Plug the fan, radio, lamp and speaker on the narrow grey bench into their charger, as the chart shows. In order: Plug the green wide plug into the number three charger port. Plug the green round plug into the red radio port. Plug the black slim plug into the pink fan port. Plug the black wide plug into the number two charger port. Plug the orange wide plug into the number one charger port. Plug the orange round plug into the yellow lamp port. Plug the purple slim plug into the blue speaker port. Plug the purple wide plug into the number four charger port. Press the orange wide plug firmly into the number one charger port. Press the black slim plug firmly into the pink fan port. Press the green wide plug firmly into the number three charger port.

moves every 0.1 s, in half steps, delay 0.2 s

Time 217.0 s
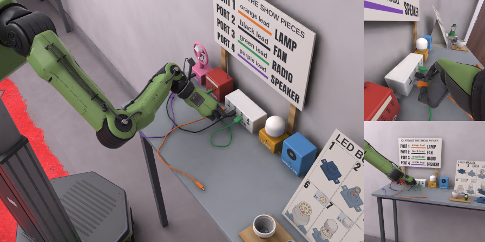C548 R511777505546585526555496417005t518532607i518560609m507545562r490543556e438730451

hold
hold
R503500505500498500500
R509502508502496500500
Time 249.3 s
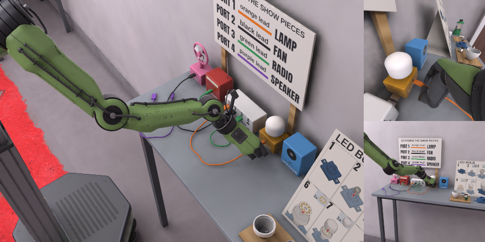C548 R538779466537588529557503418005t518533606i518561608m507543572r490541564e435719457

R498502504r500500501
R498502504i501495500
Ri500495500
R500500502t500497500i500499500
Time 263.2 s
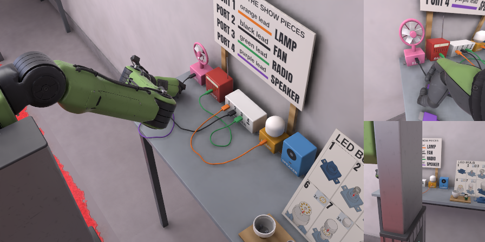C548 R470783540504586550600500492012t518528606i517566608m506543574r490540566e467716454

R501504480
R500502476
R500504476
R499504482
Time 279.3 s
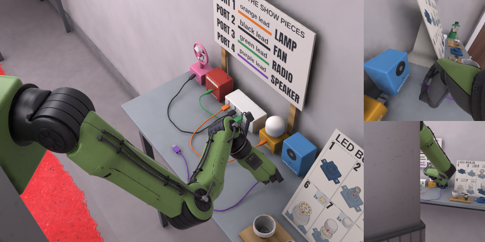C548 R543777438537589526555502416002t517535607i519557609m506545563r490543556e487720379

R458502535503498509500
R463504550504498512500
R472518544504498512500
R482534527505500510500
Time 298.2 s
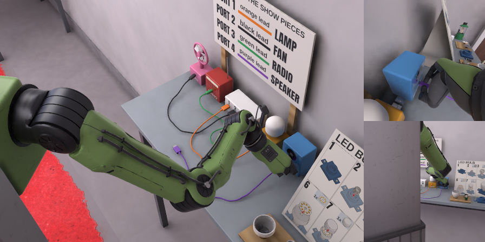C548 R557778446532592524556502417003t518534606i518559608m506545563r490543556e490720394

R483504482t500499500i500502500
R494504491t500501499m500499505r500498504
R498504499t500501499m500500506r500499505
Rm500500506r500499505
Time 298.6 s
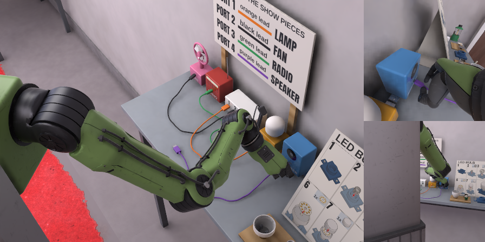C548 R553778443531593520555500416007t518531607i518561608m506545563r490543556e489721391

Rm500500506r500499506
Ri500500499m500499505
R500500500499500502500t500504500i501495499m500499504r500499504
R498506503498500503500t500505500r500499502
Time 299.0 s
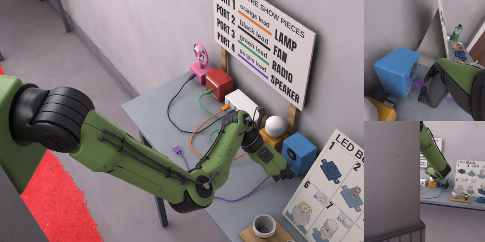C548 R553779443531593520555500416006t518532606i518562608m506544571r490541563e489721391

R497510505498500503500i500495500
R498508503498500503500i500495500
R501502503t500497500i499500500
R502498501499500502500t500504497i501494497m500500499r500500499
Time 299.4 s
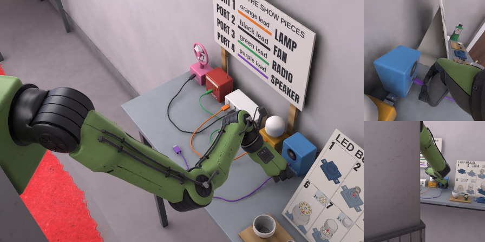C548 R553780444529594519555500416000t518536607i519557608m506543574r490540566e488721393

R503498502t501508495i502492495m500500497r500500497
R503498502i502491495
R505494503500500500500t501510495i502490494m500500497r500500497
R507490504t502512494i502487493m500500497r500500497
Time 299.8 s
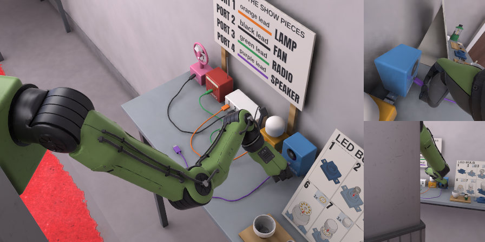C548 R553780444528594518555500416000t517536606i519556608m506543572r490540564e488721394

R507490507501500498500t502514492i502485491m500500497
R508492510t503516490i503483489m500500497r500500497
R510492514500498500500t504518489i504481487m500500497r500501497
R513494516499498502500t505520487i504479484m500500497
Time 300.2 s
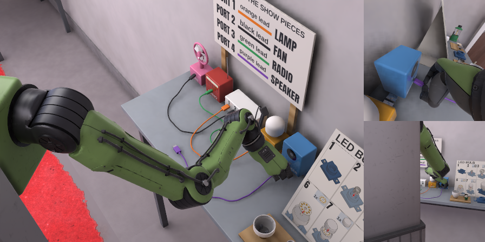C548 R553779443528594518554500416000t516537606i519556609m506543568r490540561e489721394

R515494517t505520487m500500497r500501498
R513496516502498501500r500501498
Rm500501498
hold
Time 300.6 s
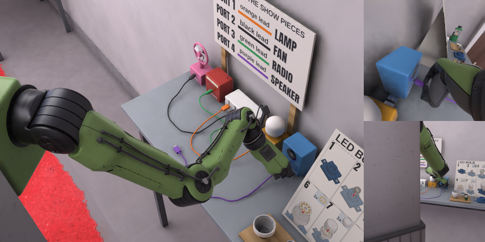C548 R554779444527595517554499416000t514538606i518556609m507543565r490541558e489721396

Rm500501499r500501499
hold
hold
R510496511
R507496507501498498500
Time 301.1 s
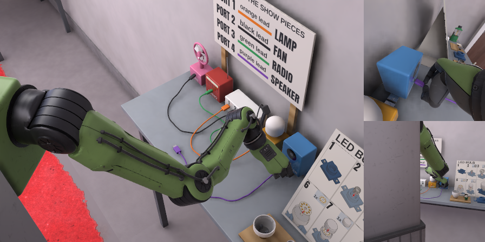C548 R554779444527595517554500416000t514538606i518556609m507544563r490543556e489721396

R507494507502498497500
R507492507
R507488507502498497500
R509488508
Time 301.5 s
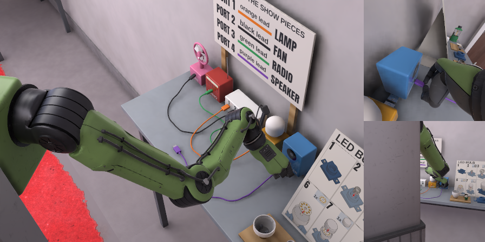C548 R554779444528594517554499416000t514538606i518556609m507544563r490543556e489720395

R511492512
R513494516502500501500
R515494517
R511496517
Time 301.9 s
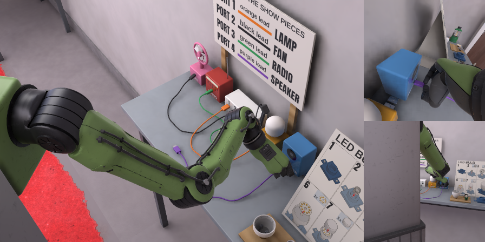C548 R555777444529594518554499416000t514538606i518556609m507544563r490543556e490720395

R510494514502498501500
R510496514
hold
hold
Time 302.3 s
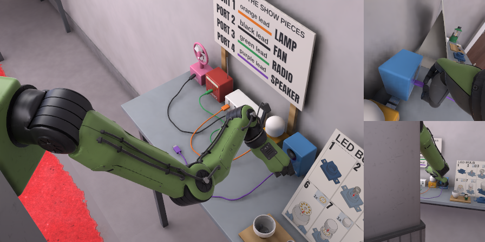C548 R555777444528595517554499416000t514538606i518556609m507544563r490543556e490720396

R506498506500498500500m500501500
R502498501498500499500t505513493i503485489m500500502r500499502
R499500497t504500498i501500496m500499507r500498506
R495494497t503491500i499510499m500499507r500499507
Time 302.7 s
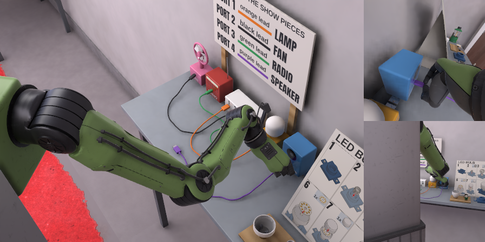C548 R555777444528595516554499416000t514538606i519556609m507545563r490543556e490720395

R484474492498500496500t502488501i498512499m500500506r500500507
R477456485496498492500t501488502i498512501m500500506r500499505
R472464484499480487500t500494501i499504500
R472482489504460486500t500499500
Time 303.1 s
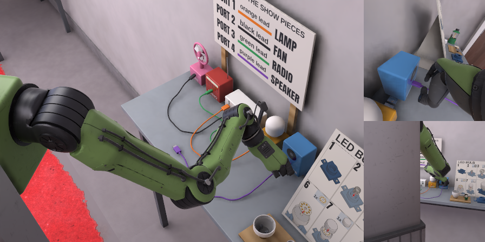C548 R552772442531594515554495416013t517527606i517567608m507544572r490541564e490719391

R473498494508446488500
R477502499509440489500
R477504502509438494500
R476506504504436498500
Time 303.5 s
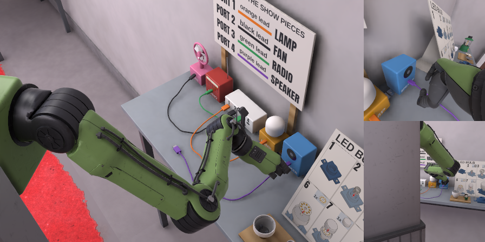C548 R547770441532590531580492440014t517526606i517568608m507544574r490540566e493713372

R475506505502436501500
R476504504501440503500
R480504501498452506500
R484502502498466506500
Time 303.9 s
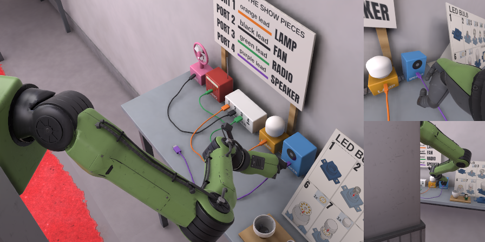C548 R541771442514589543598493482014t517526606i517568608m507544574r490540566e500696361

R490502501499482504500
R496500499499494502500
hold
hold
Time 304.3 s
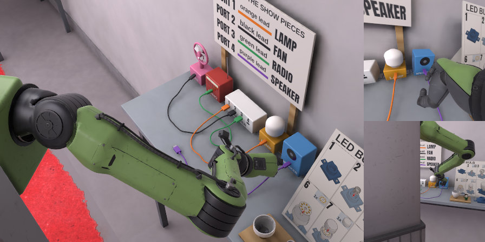C548 R539771443505590544600495499014t517526606i517568608m507544574r490540566e503689360

hold
B495500506
B487500518
B478499533
R497498498 B470499546
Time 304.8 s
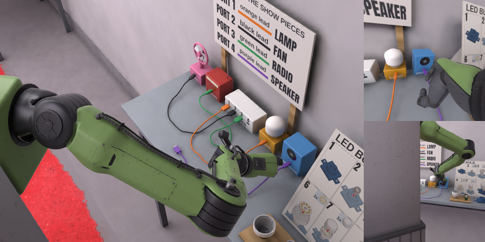C548 R538771443504590544600495500014t517526606i517568608m507544574r490540566e503689361

R497498500 B463498555
B457498563
B453497571
R499500499 B450496575
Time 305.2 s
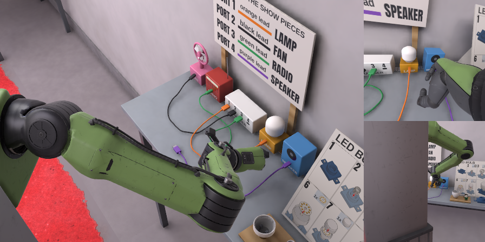C548 R525771451498590544599495514014t517526606i517568608m507544574r490540566e503689364

R499500501500498500500 B449496576
B449496573
R502500499500500500500 B452497569
B456497564
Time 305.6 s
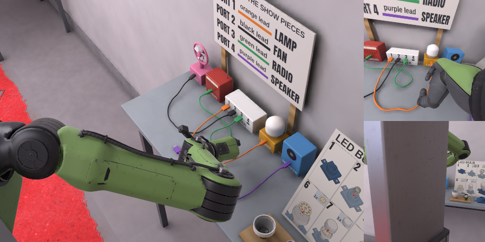C548 R504771459488590543593495537014t517526606i517568608m507544574r490540566e502690370

B462498557
B468498547
R501500502 B476499534
B485499521
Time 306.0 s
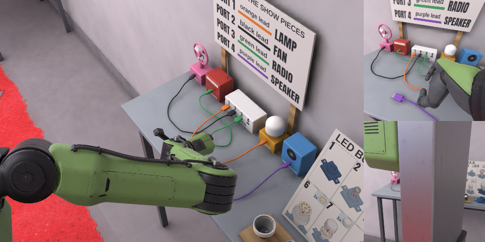C548 R486771462480590540585495553014t517526606i517568608m507544574r490540566e501690374

R502500499 B494499509
hold
hold
hold
